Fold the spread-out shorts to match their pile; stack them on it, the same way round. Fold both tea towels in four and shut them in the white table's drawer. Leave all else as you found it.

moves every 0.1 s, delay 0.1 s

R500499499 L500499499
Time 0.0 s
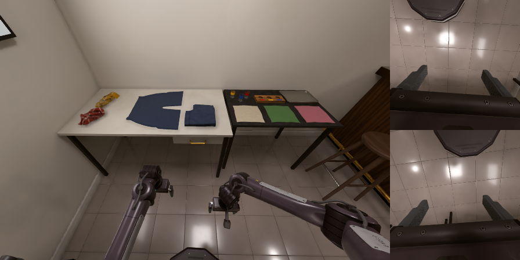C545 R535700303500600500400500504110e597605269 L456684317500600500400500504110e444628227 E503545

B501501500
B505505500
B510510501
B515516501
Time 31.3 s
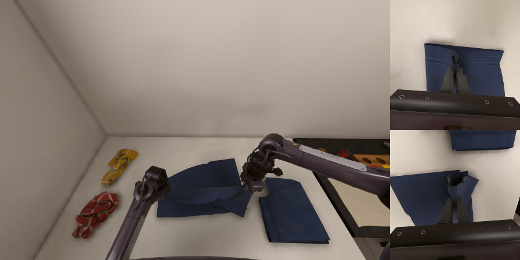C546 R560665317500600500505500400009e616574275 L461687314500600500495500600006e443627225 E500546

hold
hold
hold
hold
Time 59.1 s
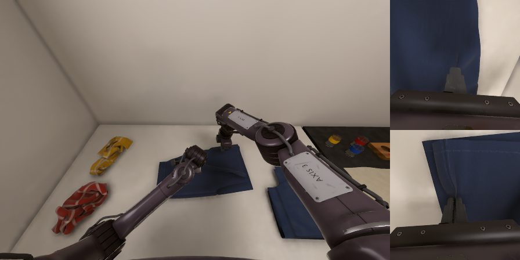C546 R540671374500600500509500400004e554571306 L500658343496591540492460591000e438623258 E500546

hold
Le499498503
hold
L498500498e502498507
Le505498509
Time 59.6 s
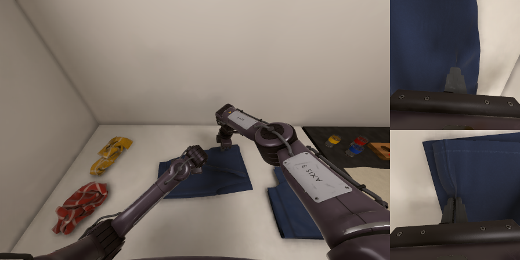C546 R540671374500600500509500400004e554571306 L500658343496591540492459591000e437622259 E500546

hold
Le505497509
hold
hold
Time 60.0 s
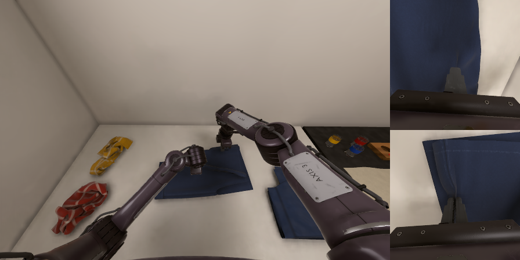C546 R540671374500600500509500400004e554571306 L500658343497591540492459591000e438621262 E500546

hold
hold
Le503497507
hold
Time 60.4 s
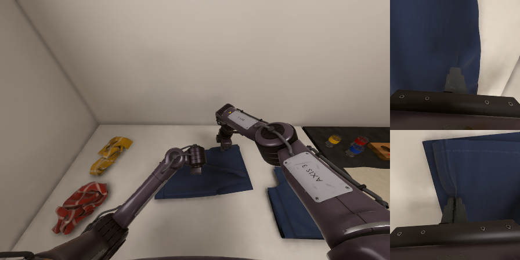C546 R540671374500600500509500400004e554571306 L500658343497591540492460591000e439621262 E500546

Le503495511
hold
L503499498499500499500e505496510
L511500495497501496500e511498506
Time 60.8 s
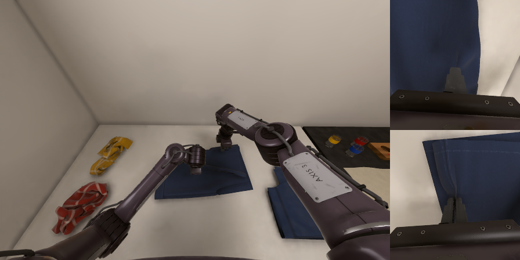C546 R540671374500600500509500400004e554571306 L500658342497592540492460591000e440620265 E500546

L521500493495502493500e517501500
L532501489493503490500e524503496
L540501488492504488500
L543501488491504487500
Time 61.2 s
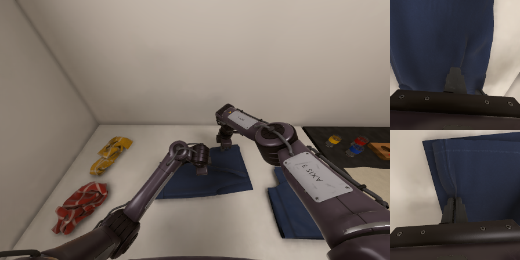C546 R540671374500600500509500400004e554571306 L511658339510594532490469594000e447620265 E500546

L542502488491503487500
L542502488491503487500e518492510
L544502489491503486500e511488519
L548504489491502486500e507485523
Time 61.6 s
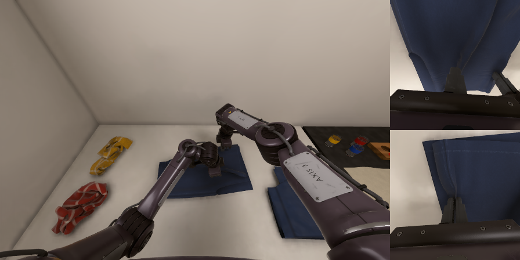C546 R540671374500600500509500400004e554571306 L530659335530594518491484598000e457619266 E500546

L547507489491502487500e507486521
L541511491492501488500e507488517
L530516493494500490500e505490512
Re497500500 L515519497e502494507
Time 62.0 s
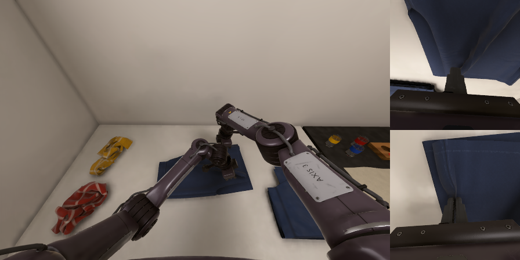C546 R540671374500600500509500400004e554571306 L550664331547588505491498600000e460613273 E500546

L504518499500500498500
L499510500
hold
hold
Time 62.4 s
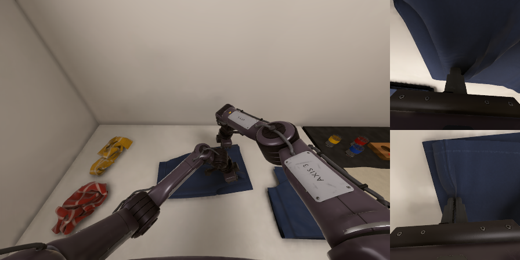C546 R540671374500600500509500400004e555570306 L552670331550587504491500600000e461612275 E500546

hold
R499499497 L499500498
R499500497 L499501498
R500501497 L499502499
R500502498 L499503499
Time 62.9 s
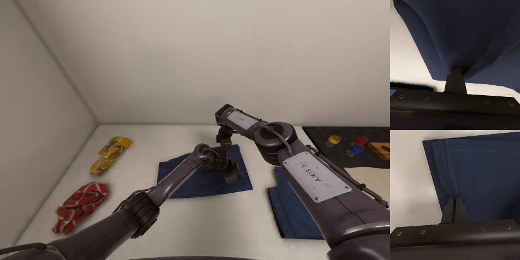C546 R540671374500600500509500400004e553571306 L552670331550587505491500600000e461612274 E500546

R500503497 L499503499
R499502497 L499502499
R500503497 L499502500
R500503498
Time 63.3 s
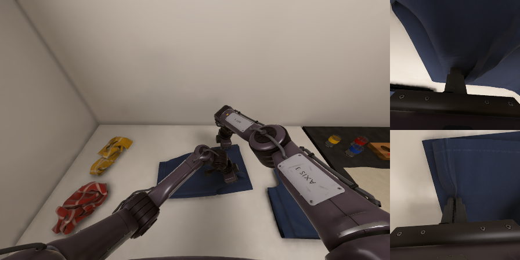C546 R540672375500600500509500400004e550573306 L552672331550587505491500600000e461613275 E500546

hold
R500503497 L500500499
hold
hold
hold
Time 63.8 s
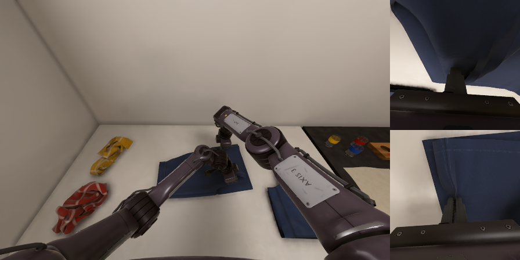C546 R540672376500600500509500400004e549574306 L552672331550587505491500600000e461612275 E500546

hold
L499501500
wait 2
L500500499
L500500497
L500500494
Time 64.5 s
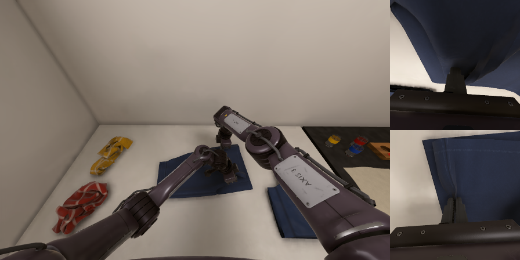C546 R540672376500600500509500400004e549574306 L552673331550587505491500600000e461612275 E500546

L500500492
L500500491
L500501491
L500500491
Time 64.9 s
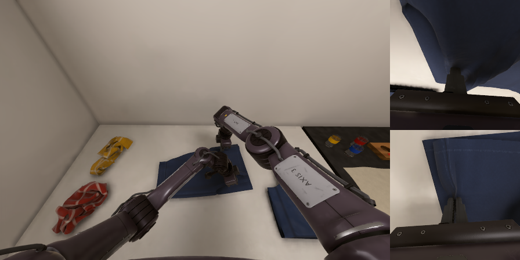C546 R540672376500600500509500400004e549574306 L553673328550587505491500600000e460614274 E500546

L500500491
L501500491
L501500492
L501500492
